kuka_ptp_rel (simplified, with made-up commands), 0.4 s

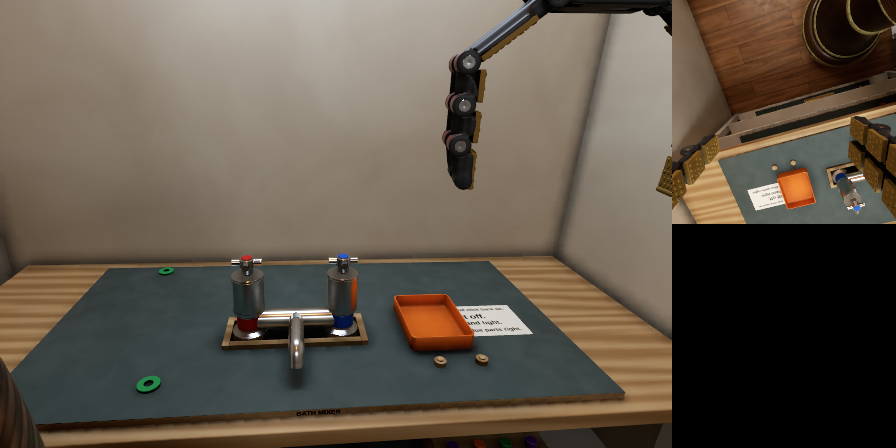R joints 55 7 28 101 0 43 -55, 329 -414 374, 0 0 -100, 0 100 0, 132. Torso joints 417. Base. Camera 22 -291 448, 93 12 -34, 14 -99 3

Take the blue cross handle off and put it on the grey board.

SET_base({forward 25.2, left -3.7, turn_left 0.03})
